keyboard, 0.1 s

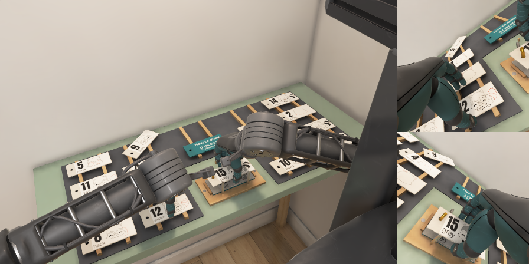R 42 601 576, -1 100 3, -41 -3 91, 48, tips 14 15 124, 24 77 125, 6 78 126, -10 40 64. L -114 596 485, -1 100 2, 43 2 -90, 62, tips 15 -8 125, 24 -85 126, 7 -85 126, -10 -40 66. Base. Camera 1469, -4 63 77, 100 6 0

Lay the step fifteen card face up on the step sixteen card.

R> f6 x15
